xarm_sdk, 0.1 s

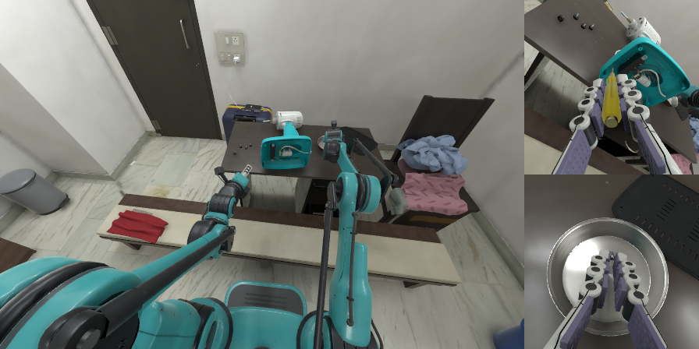R 928 -313 57, 70 -24 -67, -32 -95 0, 6. L 549 117 187, 90 -12 -41, 29 -55 79, 14. Camera 52 6 766, 64 6 -77, 9 -100 0
right.set_servo_cartesian([928.2, -312.9, 57.3, -179.7, -47.9, -19.1])
right.set_gripper_position(44)
left.set_servo_cartesian([548.6, 116.7, 186.9, 117.5, -27.4, 69.1])
left.set_gripper_position(105)

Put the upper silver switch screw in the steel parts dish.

right.set_servo_cartesian([929.2, -313.2, 38.2, -179.7, -47.9, -19.1])
right.set_gripper_position(1)
left.set_servo_cartesian([548.4, 116.8, 187.1, 117.4, -27.4, 69.2])
left.set_gripper_position(0)
